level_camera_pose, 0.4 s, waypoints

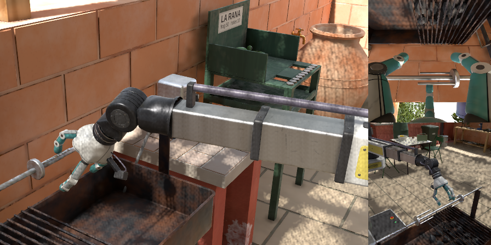R -238 545 954, -57 75 35, -77 -33 -54, 93, tips 0 -56 146, 49 28 146, -45 26 147. Camera 1580, 1 41 91, 100 -4 0
R440636488443575535423467446093t500500500i500500500m500500500

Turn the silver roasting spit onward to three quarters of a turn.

R441630488435564540427462443096m496503500
